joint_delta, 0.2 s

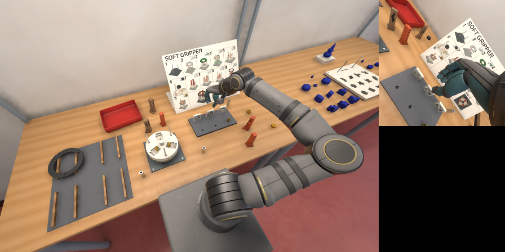R joints 104 69 101 116 -66 53 -1, 443 -155 148, 0 0 -100, 97 26 0, 22, tips 13 22 105, 18 57 106, 3 56 105. Torso joints 523. Base. Camera 7 130 662, 55 -22 -80, -38 -93 0

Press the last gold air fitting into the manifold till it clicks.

R526529472498490492453499t500500500i500500500m500500500 B500500500
